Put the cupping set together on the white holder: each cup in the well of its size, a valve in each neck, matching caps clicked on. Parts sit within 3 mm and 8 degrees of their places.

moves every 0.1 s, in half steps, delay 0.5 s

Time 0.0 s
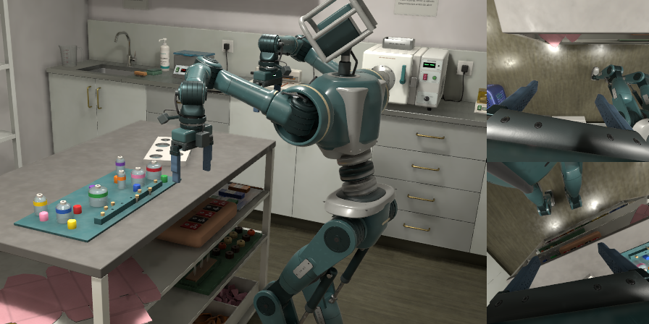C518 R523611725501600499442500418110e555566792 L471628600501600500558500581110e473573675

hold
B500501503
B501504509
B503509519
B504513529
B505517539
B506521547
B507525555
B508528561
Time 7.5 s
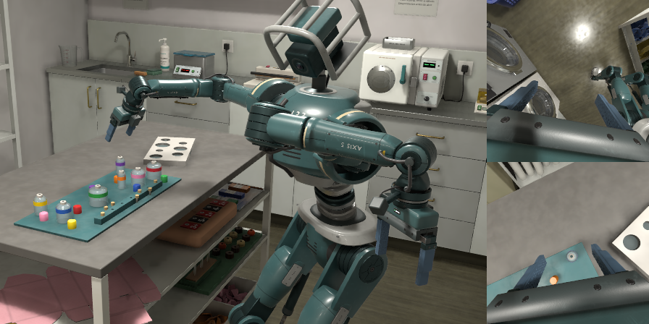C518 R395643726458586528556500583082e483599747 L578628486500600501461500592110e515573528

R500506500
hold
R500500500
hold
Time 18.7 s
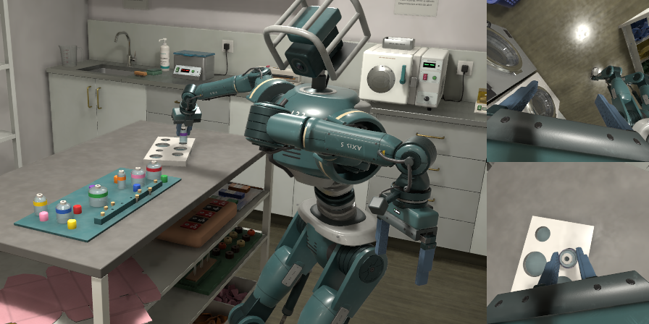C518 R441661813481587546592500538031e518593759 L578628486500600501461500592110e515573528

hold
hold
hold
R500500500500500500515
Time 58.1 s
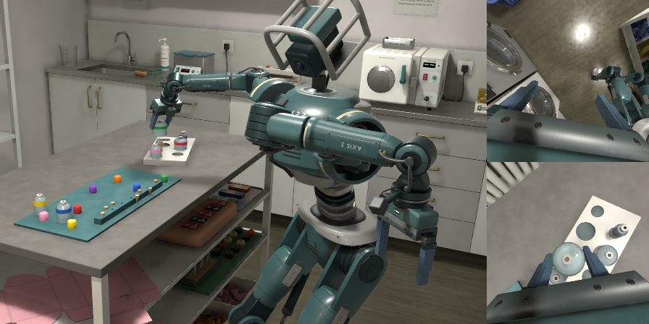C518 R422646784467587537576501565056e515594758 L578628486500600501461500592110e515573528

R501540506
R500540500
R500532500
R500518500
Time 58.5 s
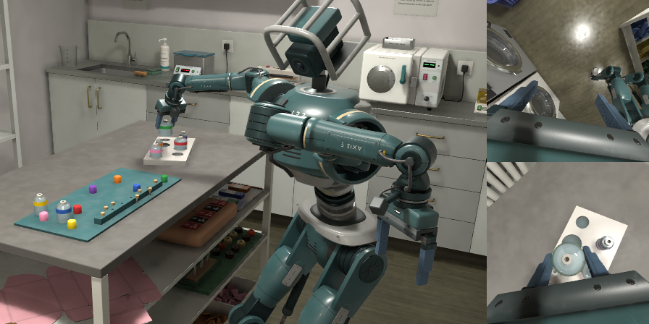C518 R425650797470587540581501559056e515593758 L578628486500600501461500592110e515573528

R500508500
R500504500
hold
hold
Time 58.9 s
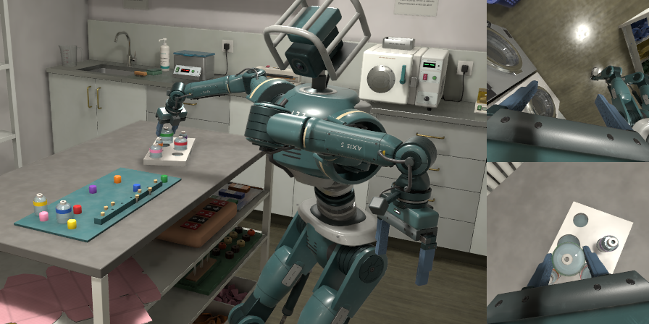C518 R426659798470586541581500558056e513594758 L578628486500600501461500592110e515573528

hold
R487500516
R477504531
R479506529
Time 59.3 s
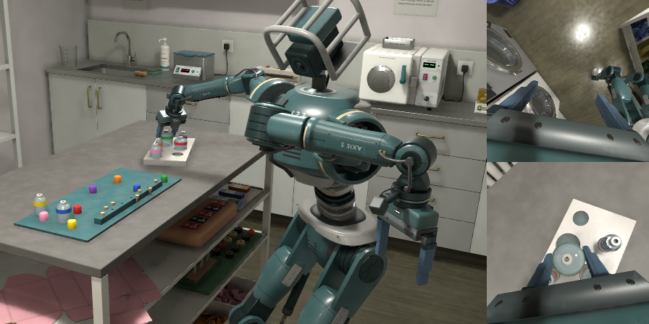C518 R425660798470586541581501558056e512594758 L578628486500600501461500592110e515573528

R487506520500500500500
R494506509
R497512504
R500514500
R500514500
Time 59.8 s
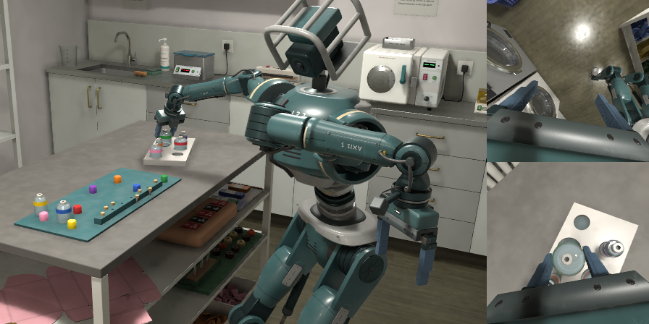C518 R423661802470586541581501558056e509595757 L578628486500600501461500592110e515573528

R500510500
R500506500
hold
hold
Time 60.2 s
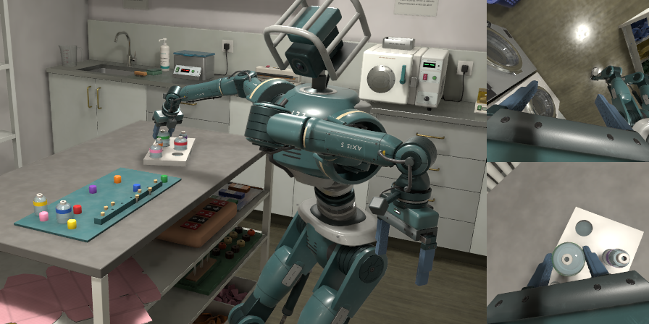C518 R421663804470586541581501558056e505596756 L578628486500600501461500592110e515573528

hold
R500500500500500500516
hold
hold
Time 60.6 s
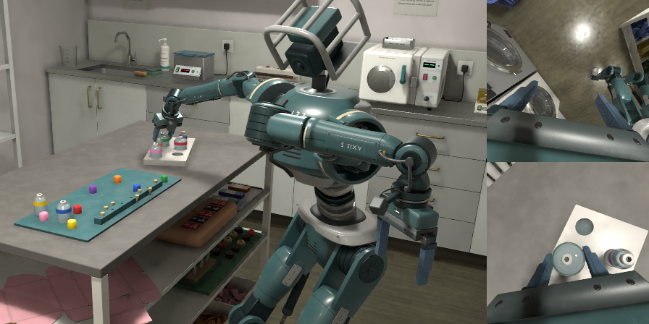C518 R421665804470586541581501558056e505596756 L578628486500600501461500592110e515573528

hold
hold
hold
hold
hold
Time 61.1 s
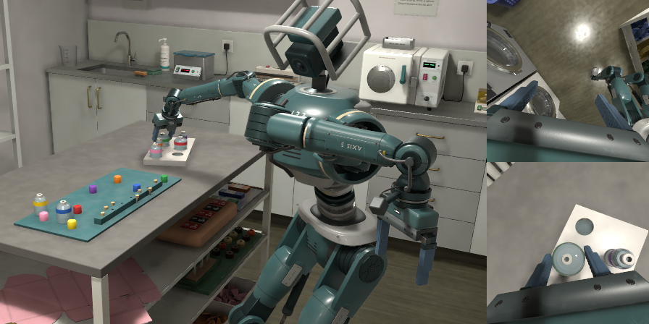C518 R421665804470586541581501558065e504596756 L578628486500600501461500592110e515573528

R502484500
R500464498
R495442483500496500500e517504507
R486432463500492500482e515504505
R474442437500486502500
R464460411502482502500
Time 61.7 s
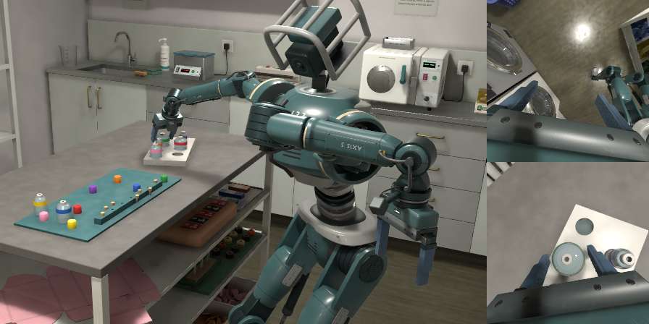C518 R421665804470586541581501558072e504596756 L578628486500600501461500592110e515573528

R456476396502478502500
R455488391500478502500
R455494391499478504500
R457498392501478504500
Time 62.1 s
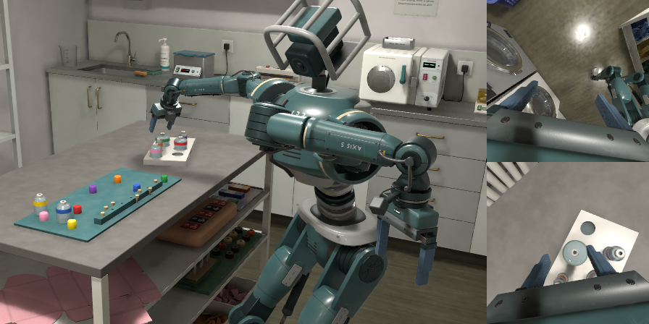C518 R419652799468586539579501562065e508596757 L578628486500600500461500592110e515573528

R457500392502476502500
R457500392500476502500
R455500391500478502500
R457500392501478504500
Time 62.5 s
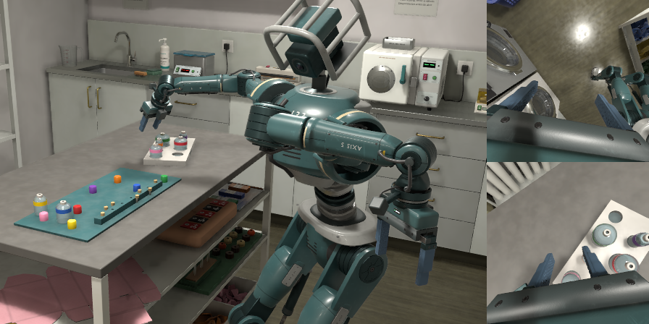C518 R410648777461585534568502573054e507595757 L578628486500600500461500592110e515573528

R457500390501476504500
R457498390500476502500
R457500390500478502500
R457500392501478504500
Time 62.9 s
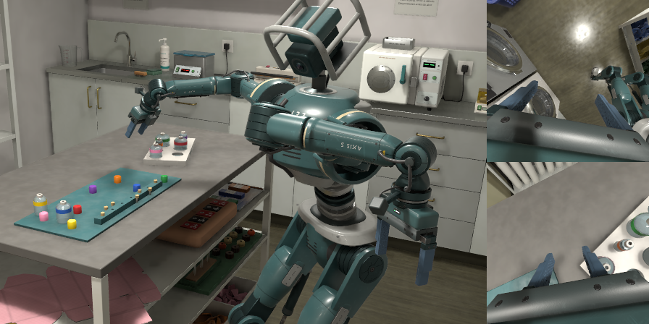C518 R401647753454584528555503584054e501596755 L578628486500600500461500592110e515573528

R457500390501478504500
R457498390500478502500e442506460
R459500390500476502500e442502456
R459498392501476504500
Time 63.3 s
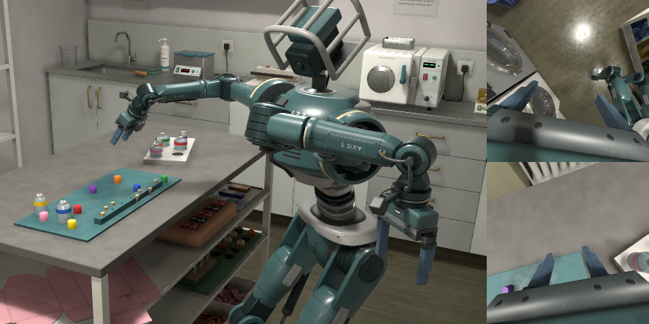C518 R392647730448583520540503592054e491598751 L578628486500600500461500592110e515573528

R459500390501476504500
R459498390502478502500
R459500390502478502500
R459498390499478504500
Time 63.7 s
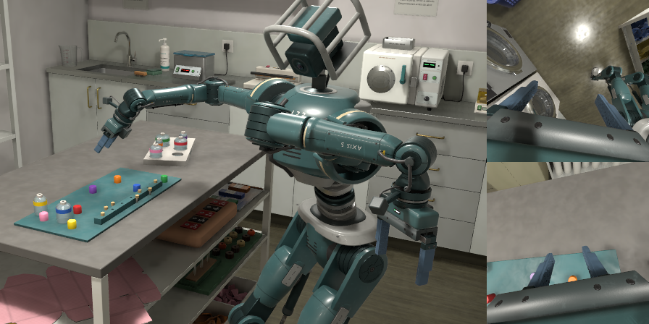C518 R383647706444582511524503597054e478601743 L578628486500600500461500592110e515573528

R459498390499478504500
R459500390501476504500
R461502392501476504500
R463504395502478502500
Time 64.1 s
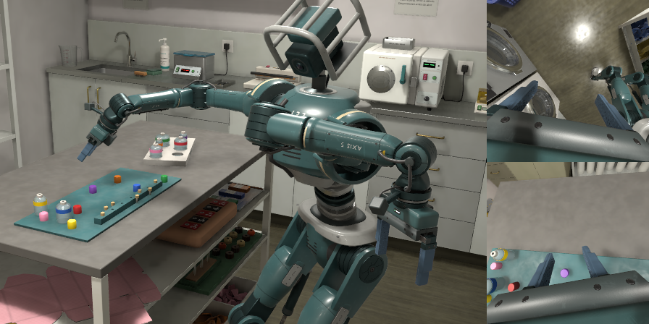C518 R375647682441581502507502600054e466602731 L578628486500600500461500592110e515573528

R465506403500480502500
R470508414500482502500
R477514431502486502500
R482516446500490502500
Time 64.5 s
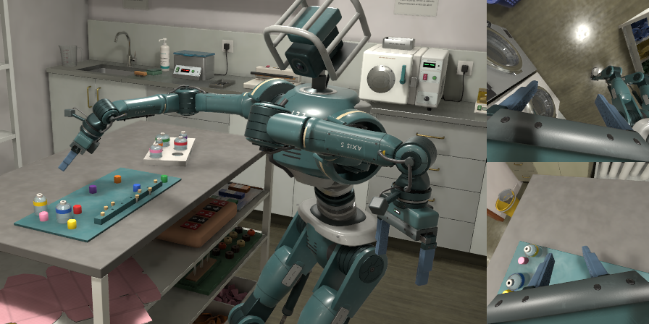C518 R366647659439579492489502599054e456604716 L578628486500600500461500592110e515573528

R487520466500492502500
R491520478
R495516491500498502500
R499512496
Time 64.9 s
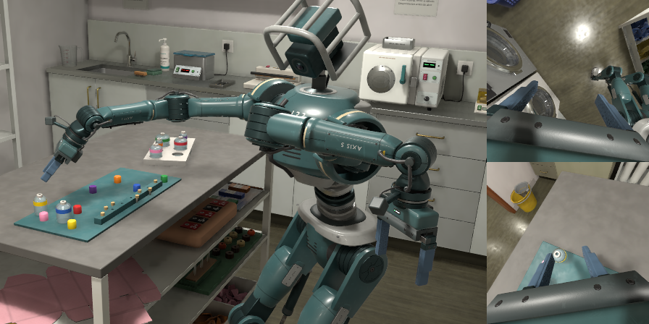C518 R359649639440578484475501597054e450606698 L578628486500600500461500592110e515573528

R500508502
R502506502
hold
hold
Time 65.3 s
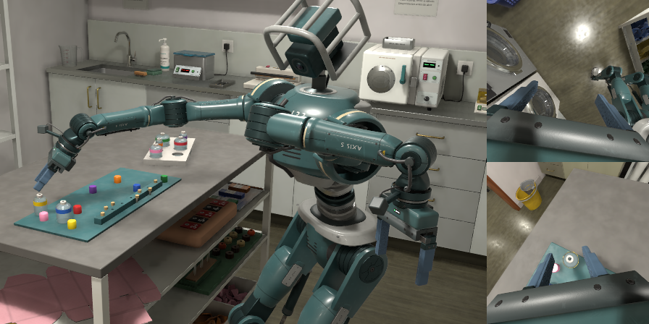C518 R356653632440578481471501596054e448607689 L578628486500600500461500592110e515573528

hold
R500522500
R500544502
R500552502
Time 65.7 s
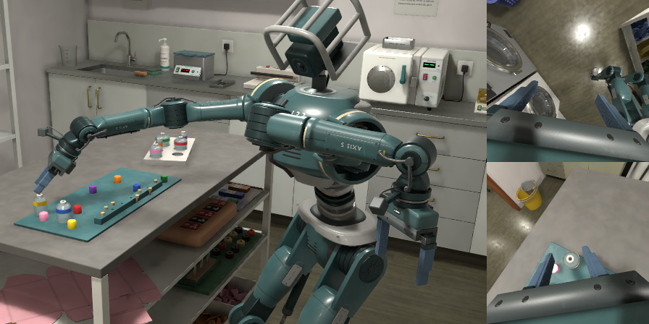C518 R356654632440577481471501596054e449608688 L578628486500600501461500592110e515573528

R500546502
R500530498
R500514498
hold
hold
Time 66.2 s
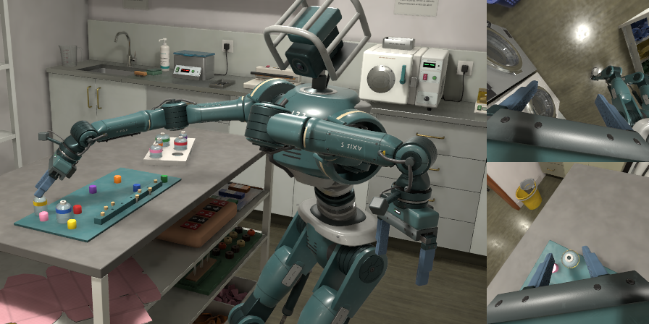C518 R356659632440577481471501596054e449611688 L578628486500600501461500592110e515573528

R500500500500500500470
hold
hold
hold
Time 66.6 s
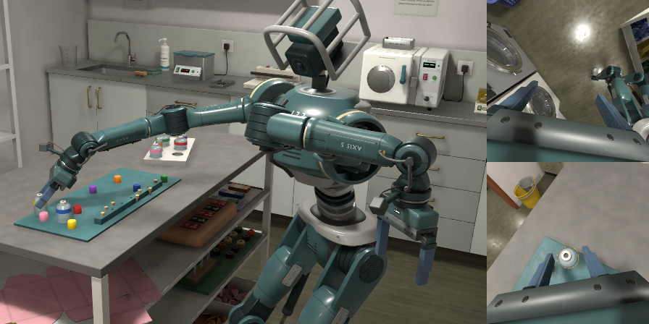C518 R356666632440577481471501596054e449614687 L578628486500600501461500592110e515573528

hold
hold
R500492500
R500480500
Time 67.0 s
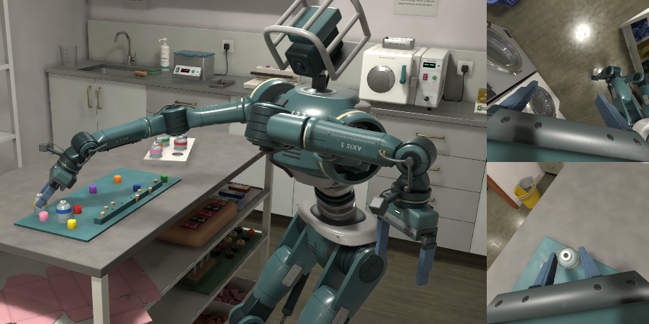C518 R356666632440577481471501596038e449614687 L578628486500600501461500592110e515573528

R500462500e497476508
R500446500
R500452500
R500476502
hold
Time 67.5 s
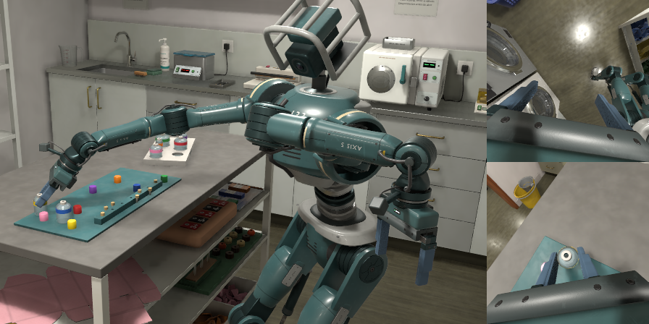C518 R356665632440577481471501596036e449613687 L578628486500600501461500592110e515573528

R500500500
hold
R502492502
R505478509
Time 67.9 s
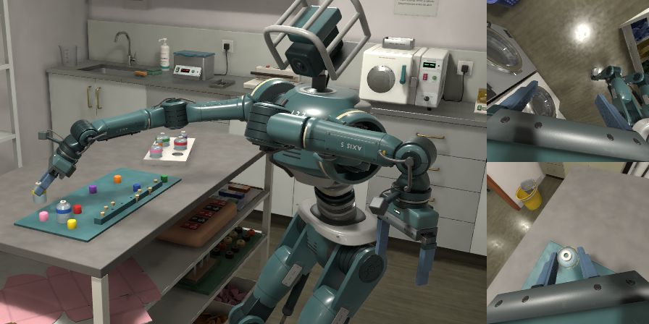C518 R356656632440577481471501596036e449608688 L578628486500600501461500592110e515573528

R510466526500504500500
R520460552500508500500
R529464580500510500500
R537474597500512500500
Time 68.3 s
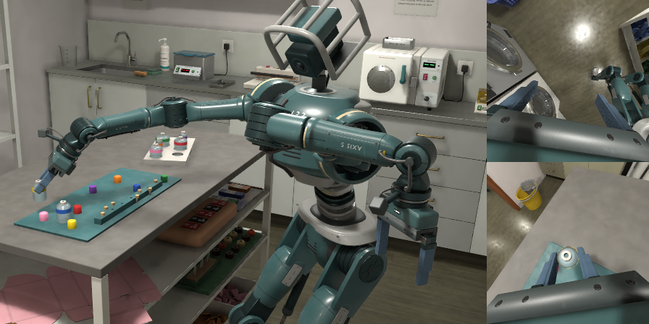C518 R356655632440577481471501596036e449608689 L578628486500600501461500592110e515573528

R540484604500514498500
R539492606500516498500
R541498606500516500500
R541500606500514500500
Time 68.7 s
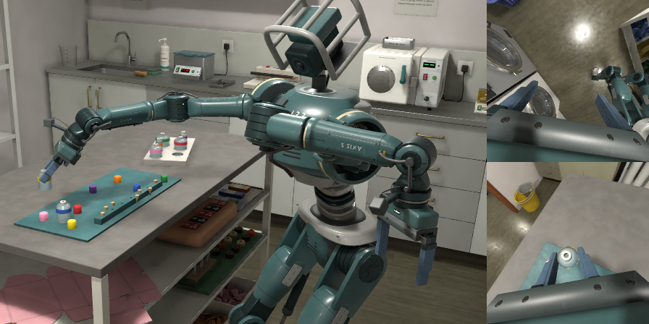C518 R359648640439577483474500597036e449605696 L578628486500600501461500592110e515573528

R541500606500514500500
R541500606500514500500
R541502606500514498500
R541502606500516498500
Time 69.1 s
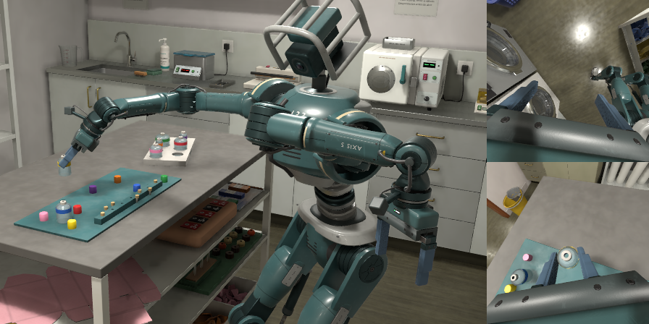C518 R368645662437577490485500599036e456603716 L578628486500600501461500592110e515573528

R541500606500516500500
R541500606500514500500
R541500606500514500500
R541500606500514500500
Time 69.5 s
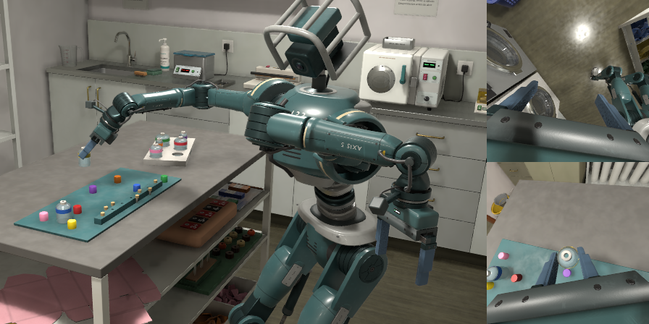C518 R377645685436577497495500600036e468603733 L578628486500600501461500592110e515573528

R543500606500514500500
R543500606500516498500
R543502606500516498500
R541502606500514500500e563492523
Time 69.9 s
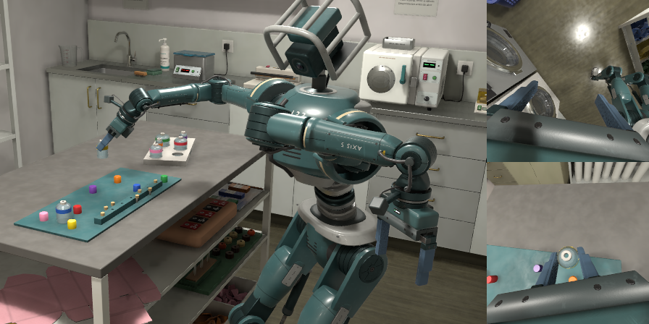C518 R386645708437577504506500600036e482600746 L578628486500600501461500592110e515573528

R543500606500514500500e562496518
R543500606500514500500
R543500606500516500500
R543500606500516500500
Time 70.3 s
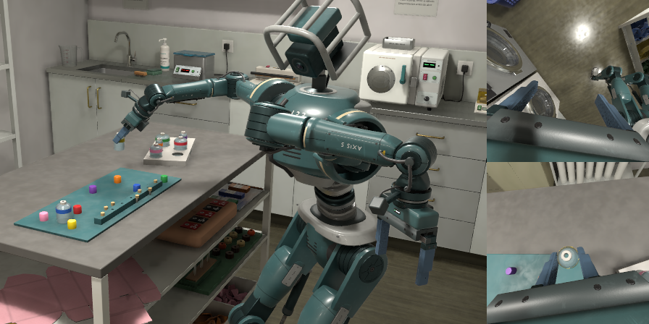C518 R395645730438578511517500598036e496597753 L578628486500600501461500592110e515573528

R543500606500514500500
R544500604500514500500e538498504
R544500604500516500500e532504503
R544500604500516500500
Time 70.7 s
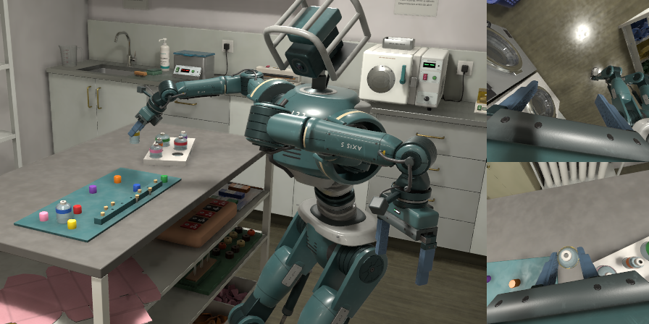C518 R404645753439577517528501596036e510595757 L578628486500600501461500592110e515573528

R544502604500514500500
R544506604500514500500
R541508598502514500500
R536512589502512500500
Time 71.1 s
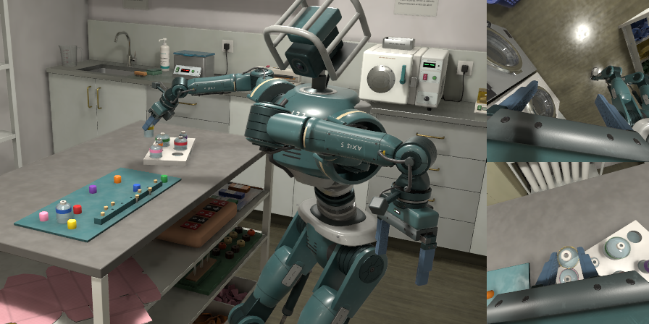C518 R413645776441577523538501592036e519593759 L578628486500600501461500592110e515573528

R532516574500510500500
R525520559500508500500e494516501
R518524541500506498500
R510528526500504498500
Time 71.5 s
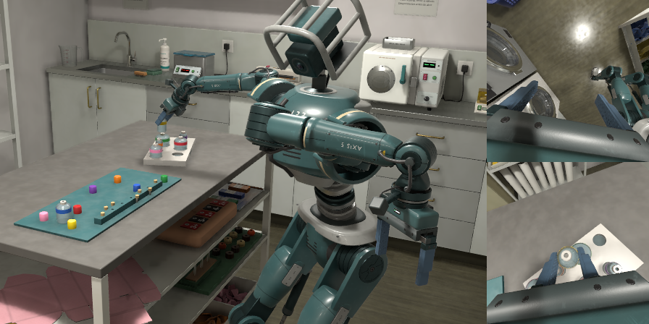C518 R422646799444577529548501588036e524593759 L578628486500600501461500592110e515573528

R506534515
R503540507
R502536502
R500524500
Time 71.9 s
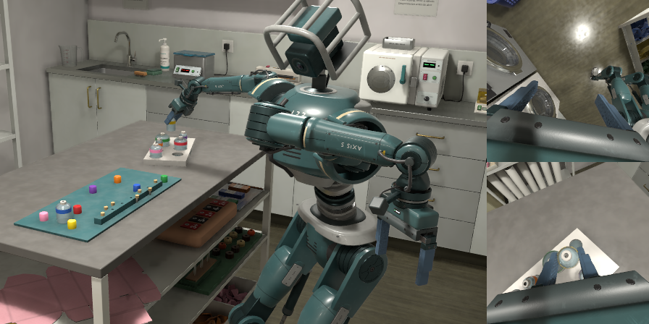C518 R428649814446577533554501584036e523595759 L578628486500600501461500592110e515573528

R500512498
R500506500
R500504500
hold
